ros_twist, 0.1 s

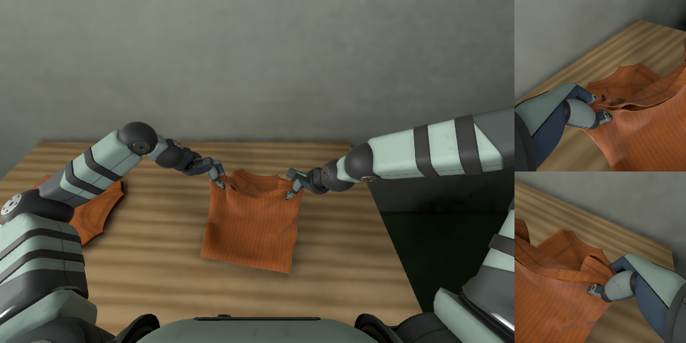R 431 -94 154, -19 47 -86, 94 -16 -30, 0, tips 12 28 105, 18 40 105, 3 41 106, -10 39 103. L 467 107 153, -35 -41 -84, -93 20 30, 0, tips 13 -32 105, 18 -42 106, 3 -41 107, -10 -38 102. Base. Head 0 52. Camera 128 1 653, 61 0 -79, 0 -100 0

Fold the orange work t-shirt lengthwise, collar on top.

right_twist: {linear: {x: 0.044, y: -0.012, z: -0.048}, angular: {x: 0.10, y: 0.12, z: -0.01}}
right_gripper: {position: 0.000}
right_thumb: {thumb_x: 0.000, thumb_y: 0.000, thumb_z: 0.000}
right_index: {index_x: 0.000, index_y: 0.000, index_z: 0.000}
right_middle: {middle_x: 0.000, middle_y: 0.000, middle_z: 0.000}
right_ring: {ring_x: 0.000, ring_y: 0.000, ring_z: 0.000}
left_twist: {linear: {x: 0.054, y: -0.011, z: -0.040}, angular: {x: 0.04, y: 0.12, z: 0.04}}
left_gripper: {position: 0.000}
left_thumb: {thumb_x: 0.000, thumb_y: 0.000, thumb_z: 0.000}
left_index: {index_x: 0.000, index_y: 0.000, index_z: 0.000}
left_middle: {middle_x: 0.000, middle_y: 0.000, middle_z: 0.000}
left_ring: {ring_x: 0.000, ring_y: 0.000, ring_z: 0.000}
cmd_vel: {linear: {x: 0.000, y: 0.000}, angular: {z: 0.00}}
head: {pan: 0.00, tilt: 0.00}
